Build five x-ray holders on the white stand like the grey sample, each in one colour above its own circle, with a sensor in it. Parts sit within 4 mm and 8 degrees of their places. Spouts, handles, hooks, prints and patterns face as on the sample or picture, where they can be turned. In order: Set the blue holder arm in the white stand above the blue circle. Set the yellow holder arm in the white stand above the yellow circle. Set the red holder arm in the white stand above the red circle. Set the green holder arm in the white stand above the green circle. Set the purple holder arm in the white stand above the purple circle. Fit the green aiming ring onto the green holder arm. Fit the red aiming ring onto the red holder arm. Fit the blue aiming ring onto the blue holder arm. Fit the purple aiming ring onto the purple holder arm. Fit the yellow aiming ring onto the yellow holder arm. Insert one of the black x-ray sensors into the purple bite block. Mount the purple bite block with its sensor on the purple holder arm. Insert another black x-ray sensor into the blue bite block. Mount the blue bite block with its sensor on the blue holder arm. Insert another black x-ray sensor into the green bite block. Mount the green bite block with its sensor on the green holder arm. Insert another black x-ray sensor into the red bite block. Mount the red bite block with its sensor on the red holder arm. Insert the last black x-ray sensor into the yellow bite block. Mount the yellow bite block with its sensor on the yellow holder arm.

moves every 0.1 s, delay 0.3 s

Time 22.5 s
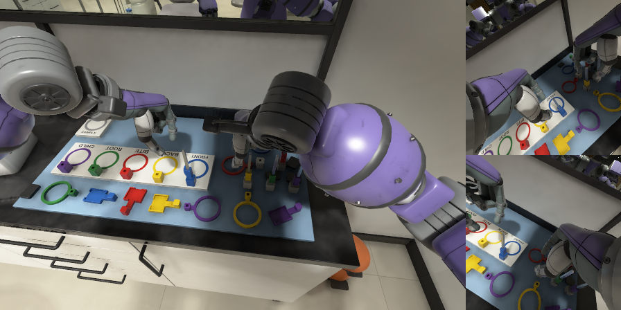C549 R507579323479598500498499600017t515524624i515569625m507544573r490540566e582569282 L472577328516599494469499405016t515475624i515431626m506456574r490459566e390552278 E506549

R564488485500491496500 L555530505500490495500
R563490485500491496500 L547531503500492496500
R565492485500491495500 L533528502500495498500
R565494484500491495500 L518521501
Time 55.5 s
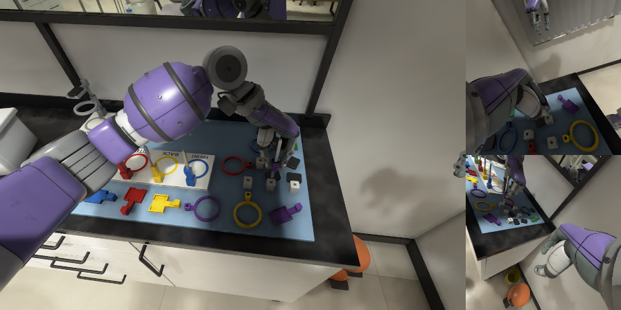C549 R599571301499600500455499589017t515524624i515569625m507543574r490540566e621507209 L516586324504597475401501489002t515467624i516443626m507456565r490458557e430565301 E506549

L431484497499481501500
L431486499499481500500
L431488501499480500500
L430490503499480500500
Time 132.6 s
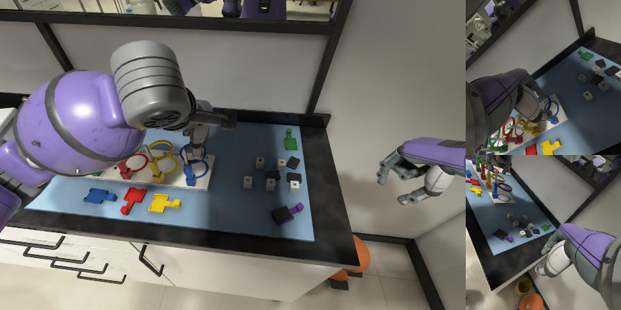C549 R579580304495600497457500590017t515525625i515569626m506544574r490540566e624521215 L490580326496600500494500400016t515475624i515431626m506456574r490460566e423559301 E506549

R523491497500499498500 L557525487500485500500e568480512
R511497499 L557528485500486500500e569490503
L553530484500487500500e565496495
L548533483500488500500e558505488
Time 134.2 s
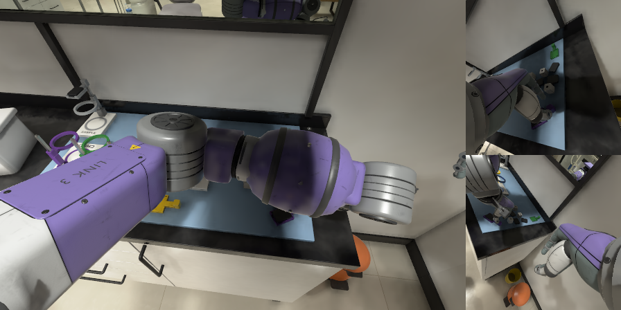C549 R599572301500600500455500589017t515525625i515569626m506544574r490540566e622516208 L540609313495600498537500407014t515474624i515433626m506456574r490460566e477556303 E506549

L500507499t500496500i500506500
Lt500496500i501506500
Lt500496500i501506500
Lt500498499i501504498m500500499r500500499
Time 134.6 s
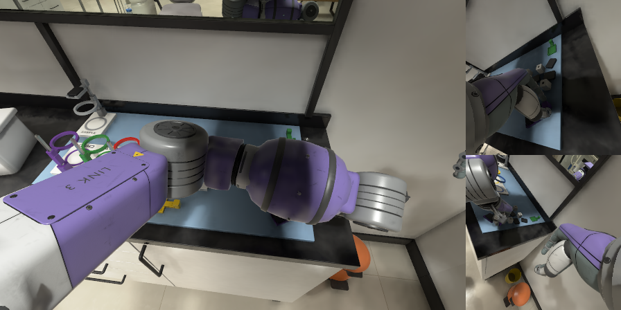C549 R599572301500600500455500589017t515525625i515569626m506544574r490540566e622516208 L540615313495600498537500407007t515469624i516439626m506457574r490460566e477559302 E506549

L500501500t500491497i501510496m500500497r500500498
Lt501485495i502516494r500500497
Lt502483494i503516494m500500497r500500497
Lt502483494i503516494m500500497r500500497
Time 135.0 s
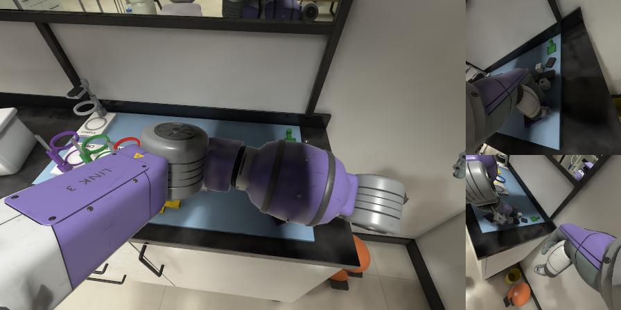C549 R599572301500600500455500589017t515525625i515569626m506544574r490540566e622516208 L540615313495600498537500407004t515468624i516442626m506456574r490460566e477559302 E506549

L500498500m500500497r500500497
L500492500m500500497r500500497
L499482501499501500500t502484495m500500497r500500497
L495466501499502500500e494482509
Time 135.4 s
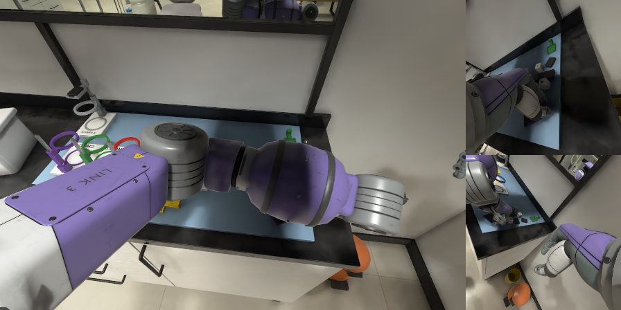C549 R599572301500600500455500589017t515525625i515569626m506544574r490540566e622516208 L539615313495600498537500407002t515467624i517443625m506456570r490460562e477559302 E506549

L489452502500505500500m500500497r500499497e488468515
L476446505500509500500e474455522
L463449507500514501500m500500497e459441524
L451456509500518501500r500499499e442437520
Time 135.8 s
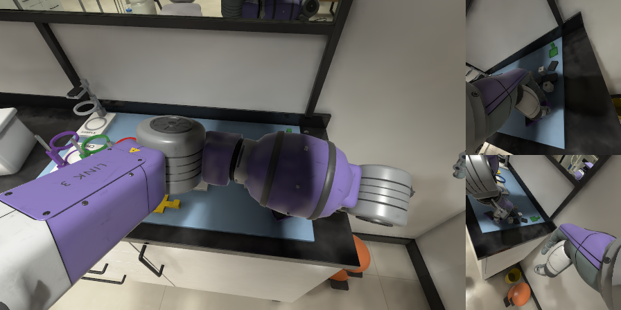C549 R599572301500600500455500589017t515525625i515569626m506544574r490540566e622516208 L538605313495600498535499406003t515467624i517443625m506456567r490460559e475552306 E506549

L444463510499521501500e429448511
L439472511499522501500m500499499r500499499e418467500
L437477511499523501500e411479489
L437481511500524501500e408485477
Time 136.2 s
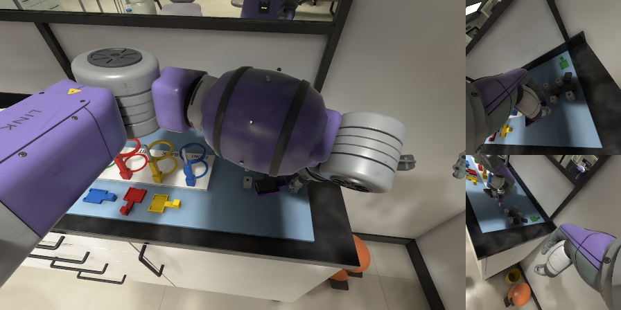C549 R599572301500600500455500589017t515525625i515569626m506544574r490540566e622516208 L525587315495600500518501402003t515467624i517443625m506456564r490458557e461534313 E506549

L436485511500525501500e407491463
L436487512500524501500e410496450
L434488512500524501500e415499437
L433492512500525501500t503483495r500499500
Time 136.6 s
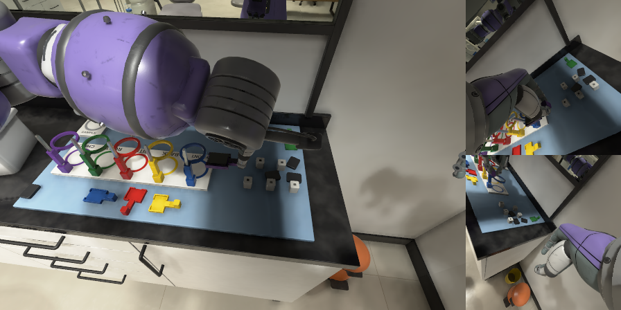C549 R599572301500600500455500589017t515525625i515569626m506544574r490540566e622516208 L497576320494600501481500402003t515467624i517443625m506455563r490457556e416523305 E506549

L433493512500525501500
L434492513501525501500
L434494513501525501500
L434495513501525501500
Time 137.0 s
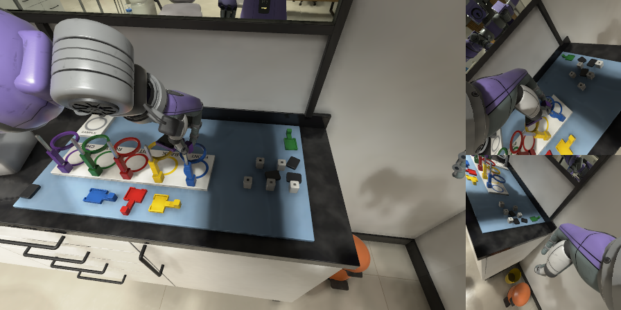C549 R599572301500600500455500589017t515525625i515569626m506544574r490540566e622516208 L470572325494600504448500414003t516467624i517443625m506455563r490457556e385524278 E506549

L434496512501525501500
L435497511501525501500
L435499511500525501500
L435500512500526501500
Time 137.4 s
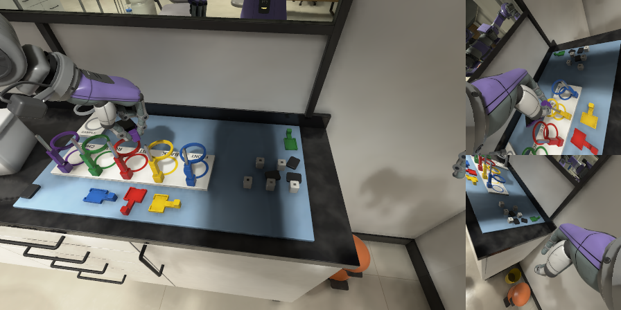C549 R599572301500600500455500589017t515525625i515569626m506544574r490540566e622516208 L443570331495600507422500437003t516467624i517443625m506455563r490457556e376527257 E506549

L434501513501527500500
L434503513501526500500
L435506512501525501500e510496531
L442511511500523502500
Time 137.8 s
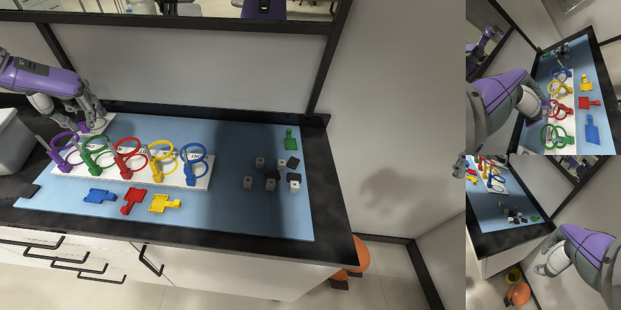C549 R599572301500600500455500589017t515525625i515569626m506544574r490540566e622516208 L416569335498600509405501468003t516467624i517443625m506455563r490457556e376527257 E506549

L451514509500520502500
L471516505500513501500
L487515503
L497510501500502502500
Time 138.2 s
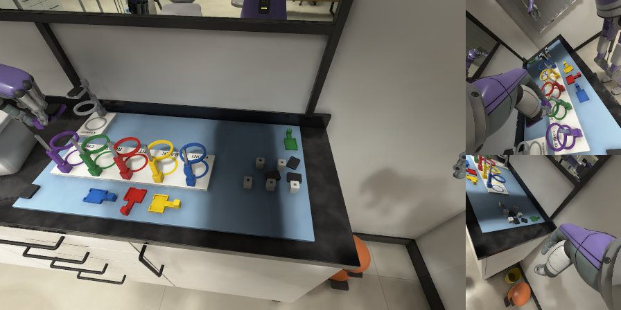C549 R599572301500600499455500589017t515525625i515569626m506544574r490540566e622516208 L393571339502599511400502497003t516467624i517443625m506455563r490457556e379526266 E506549

hold
hold
hold
hold
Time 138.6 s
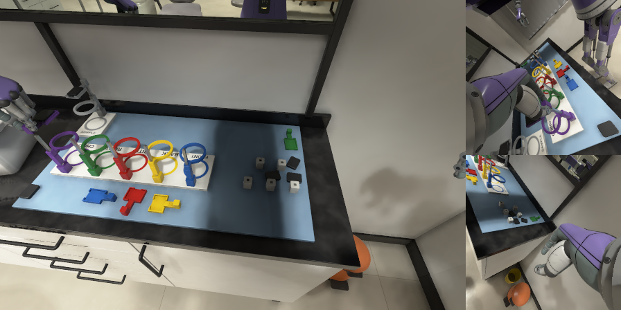C549 R599571301500600500455500589017t515525625i515569626m506544574r490540566e622516208 L385577341502599511400501508003t516467624i517443625m506455563r490457556e382527273 E506549

L500500501
L499501502
L499503502
L500505501
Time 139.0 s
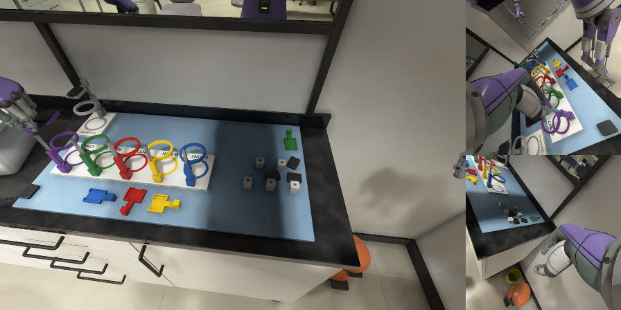C549 R599572301500600500455500589017t515525625i515569626m506544574r490540566e622516208 L385577341502599511400501508003t516467624i517443625m506455563r490457556e383527273 E506549

L500505500
L500505499
L499504499
L500505500
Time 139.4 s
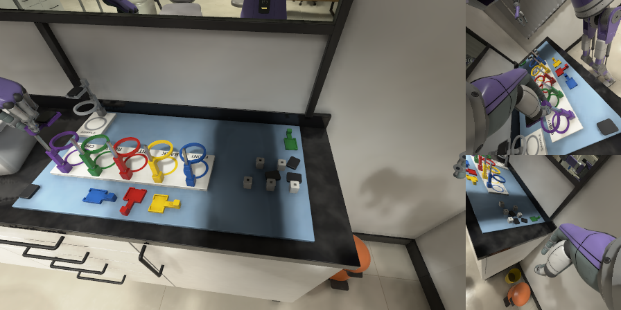C549 R599572301500600500455500589017t515525625i515569626m506544574r490540566e622516208 L385578341501599511400501509003t516467624i517443625m506455563r490457556e383528274 E506549

L500505500
L500505500
hold
hold
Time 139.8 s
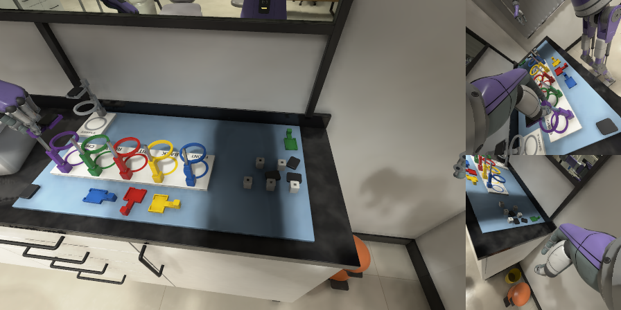C549 R599572301500600500455500589017t515525625i515569626m506544574r490540566e622516208 L385580341502599511400501509003t516467624i517443625m506455563r490457556e383528274 E506549

Lt504483494
Lt505475490i504523490
L500504500t505472487i505526487
L499509500500498500500i505527487
L499515500500497500500
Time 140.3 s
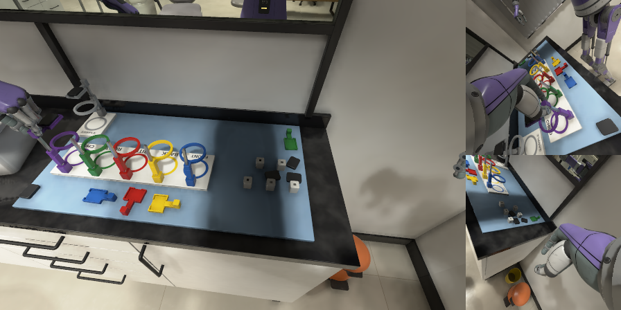C549 R599572301500600500455500589017t515525625i515569626m506544574r490540566e622516208 L385580341502599511400501509003t516467624i516443625m506455563r490457556e383528274 E506549

L498518500499497500500t503473488
L498518500
L498514500
Lt502474489i505528486
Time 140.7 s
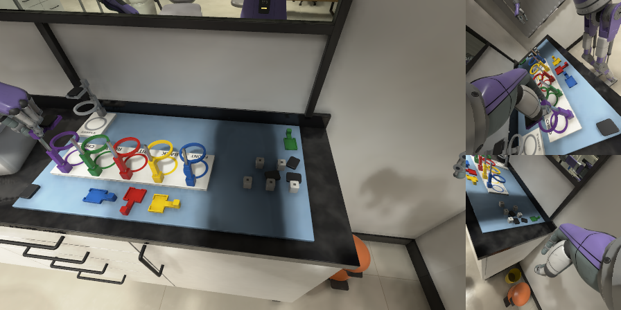C549 R599572301500600500455500589017t515525625i515569626m506544574r490540566e622516208 L385582342502599512400501506002t517466623i517442625m506455563r490457556e382530274 E506549

L498511500
hold
hold
L498510501499505501500
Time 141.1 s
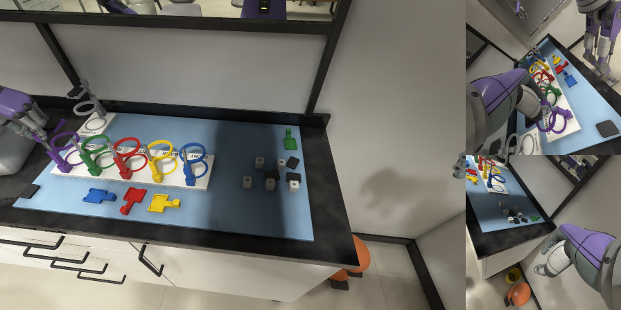C549 R599572301500600500455500589017t515525625i515569626m506544574r490540566e622516208 L385584342502599511400501505002t516466623i516442625m506455563r490457556e382530274 E506549

L497510501499509501500
L497510501499512501500
L497509501500512500500
L498509501
L498509501499503501500
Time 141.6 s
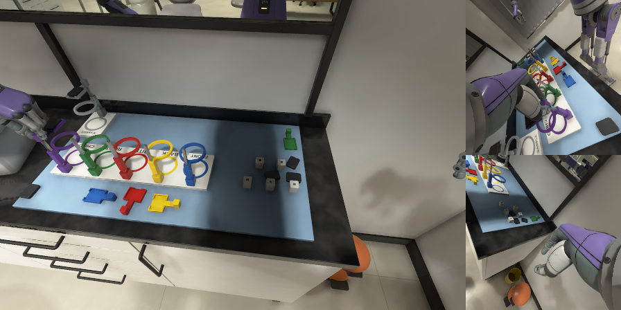C549 R599572301500600500455500589017t515525625i515569626m506544574r490540566e622516208 L385584342502599511401501511002t516466623i516442625m506455563r490457556e384530276 E506549

hold
hold
L498509501500504500500
L498508501500507500500
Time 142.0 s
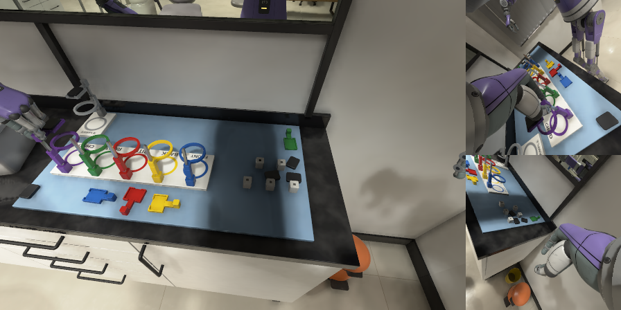C549 R599572301500600500455500589017t515525625i515569626m506544574r490540566e622516208 L385584342504599511402501522002t518466623i516442625m506455563r490457556e386530280 E506549

L499508501499508501500
L499507501499508501500
hold
hold
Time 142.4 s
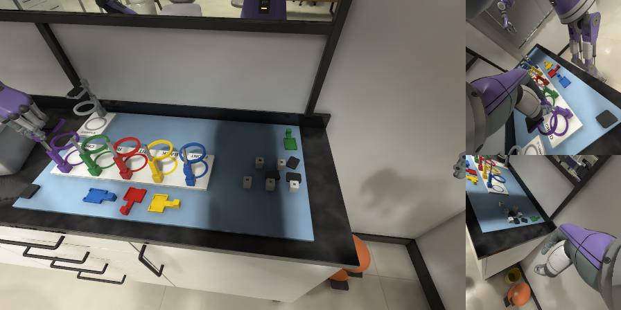C549 R599572301500600500455500589017t515525625i515569626m506544574r490540566e622516208 L385584342504599511404501526002t518466623i516442625m506455563r490457556e387530282 E506549

hold
L499505500t499486495i503515494
L499502501t501500500i500501500
L499501501t500501500i500499500
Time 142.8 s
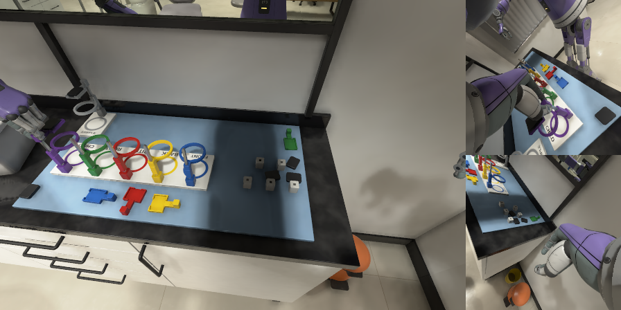C549 R599572301500600500455500589017t515525625i515569626m506544574r490540566e622516208 L385584342505599510405501533002t519466623i516443625m506455563r490457556e389530284 E506549

L499501501500501500500t500502500i500499500
L500501500t499502500i500499500
L500500500t499502500i499498500
L500494499t497507500i499492499m500502503r500502504
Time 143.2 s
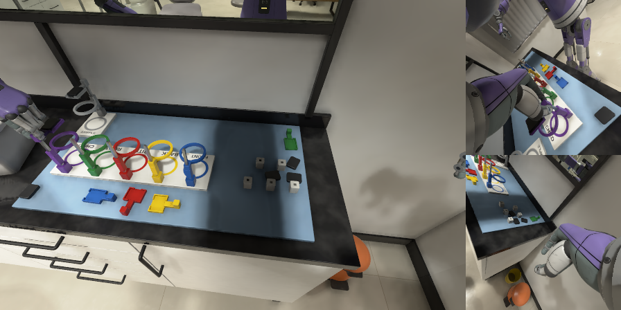C549 R599571301500600500455500589017t515525625i515569626m506544574r490540566e622516208 L385583342504599510406501533005t520468623i516440626m506455563r490457556e389530284 E506549

L500487500500499500500t497503500i499495499m500502504r500501505
L500480503504495500500t497507501i500492500m500502505r500502506e492489490
L501479508508491499500t498511501i500490501m500500506r500501505
L502488514513485499500t498512500i500488500r500501504
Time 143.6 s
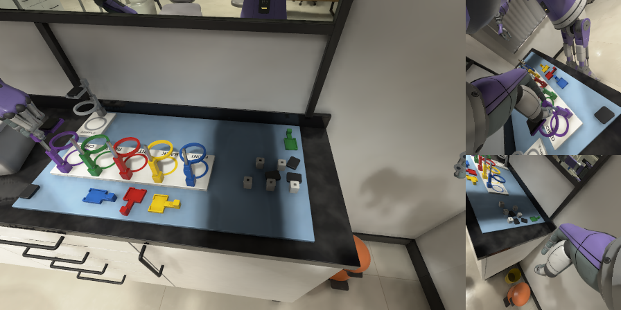C549 R599571301500600500455500589017t515525625i515569626m506544574r490540566e622516208 L385581342504599510406501533012t518473623i515434625m507457566r490458559e389529283 E506549

L503502519515483499500t499508500m500499504r500501503
L503510517512486499500m500499503
L502512513508491500500r500500501
L501509507r500500501
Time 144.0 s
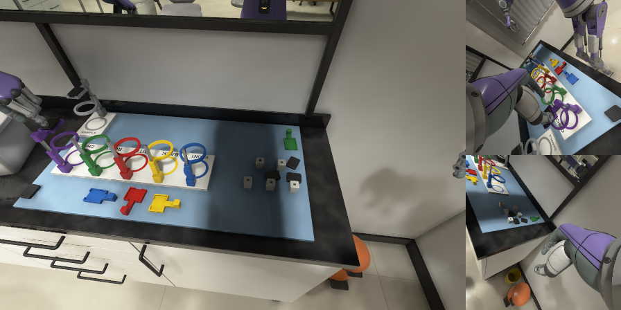C549 R599572301500600500455500589017t515525625i515569626m506544574r490540566e622516208 L385576348502597526401498516029t515484624i515423625m507457572r490459565e383528275 E506549

hold
Lm500500501
L500501500
hold
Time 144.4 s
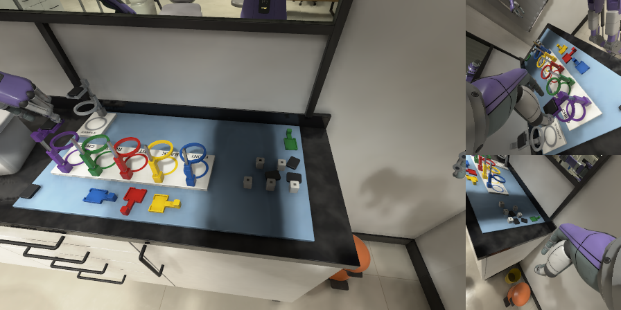C549 R599572301500600500455500589017t515525625i515569626m506544574r490540566e622516208 L386579351500595533400497508031t515485624i515421625m507456574r490460566e382529272 E506549

hold
L500501500
hold
L500501500
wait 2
L498507502500499499500
L497513505499498498500t500497500i500503500
L498515505499498498500t500495500i500505500
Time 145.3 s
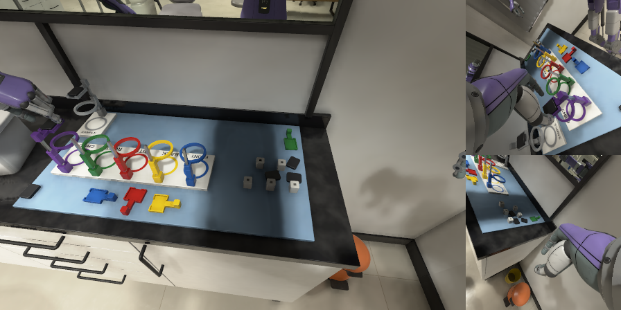C549 R599572301500600500455500589017t515525625i515569626m506544574r490540566e622516208 L386580351500595533400497508031t515485624i515421625m507456574r490460566e382529272 E506549

L500512505
L500507502t500496500i500504500
Lt500496500i500504500
Li500504500
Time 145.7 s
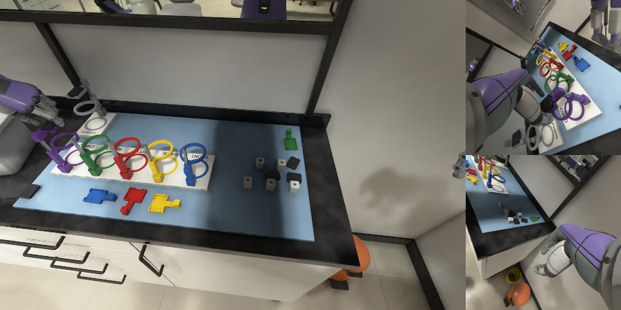C549 R599572301500600500455500589017t515525625i515569626m506544574r490540566e622516208 L385585353501595532400499505026t515481624i515425625m507456574r490460566e384531275 E506549

Lt500496500i500504500
Lt500499500i500501500
Lt500495499i501505499m500500499r500500499
Lt500490498i501510498m500500497r500500497
Lt501488497i502512497
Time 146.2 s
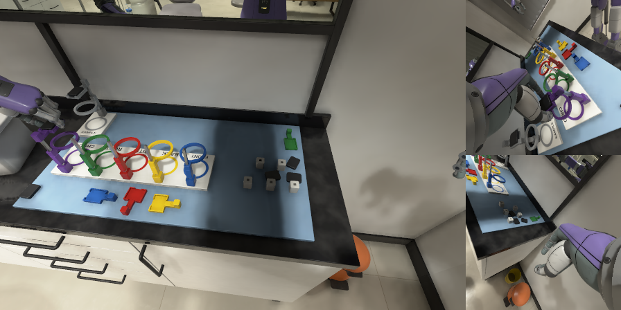C549 R599572301500600500455500589017t515525625i515569626m506544574r490540566e622516208 L385586353501595532400499505020t515478624i515429625m507456574r490460566e384531275 E506549

Lm500500497r500500497
Lt501487497i502512497m500500497r500500497
Li501512498m500500497
L499499500m500500497r500500497
hold
Lm500500497r500499497
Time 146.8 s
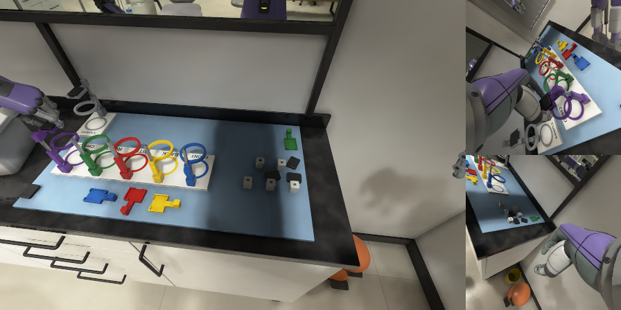C549 R599572301500600500455500589017t515525625i515569626m506544574r490540566e622516208 L385586353501595532400499505019t516477624i516430625m507456569r490460561e384531275 E506549

hold
Lt500488498i501513497m500500497r500499498
L501500500500501500500
L501499500500503500500m500499498r500499499
